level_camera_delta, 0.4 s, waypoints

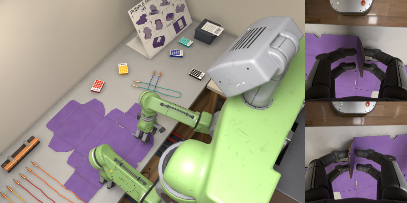R -38 1226 672, -9 99 -12, -56 -15 -82, 8, tips 18 -18 130, 18 6 131, -18 6 131, -18 -18 131. L -164 1228 485, 8 99 11, -56 14 -82, 9, tips 18 18 131, 18 -7 131, -18 -7 131, -18 18 130. Base. Camera 2043, 0 81 58, 100 0 0

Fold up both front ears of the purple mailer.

R507500503500500500492t500507497i500493495m500493495r500511495 L506500504500500500491t500493497i500507495m500507495r500491496 B500500500
